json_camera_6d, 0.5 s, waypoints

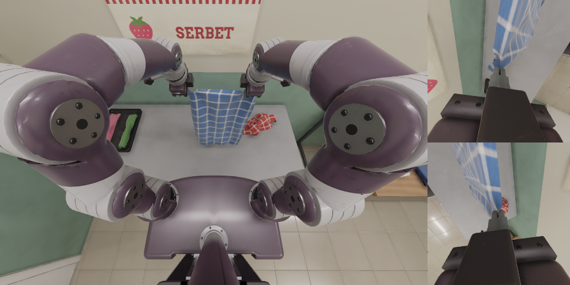R 136 -198 564, 1 4 100, 2 -100 4, 3. L -113 -202 567, 1 4 100, -2 100 -4, 2. Base. Head 0 62. Camera 1730, 0 -47 -88
{"right": {"position": [0.136, -0.198, 0.564], "rotation": [-1.000, -0.017, 0.012, 0.017, -0.999, 0.039], "gripper": 0.003}, "left": {"position": [-0.113, -0.202, 0.567], "rotation": [1.000, 0.024, -0.014, -0.025, 0.999, -0.040], "gripper": 0.002}, "base": [0.000, 0.000, 0.000], "head": [0.001, 1.083]}

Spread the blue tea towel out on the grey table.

{"right": {"position": [0.135, -0.197, 0.563], "rotation": [-1.000, -0.017, 0.011, 0.018, -0.999, 0.038], "gripper": 0.001}, "left": {"position": [-0.114, -0.201, 0.566], "rotation": [1.000, 0.025, -0.012, -0.025, 0.999, -0.040], "gripper": 0.000}, "base": [-0.018, 0.104, -0.004], "head": [0.001, 1.083]}
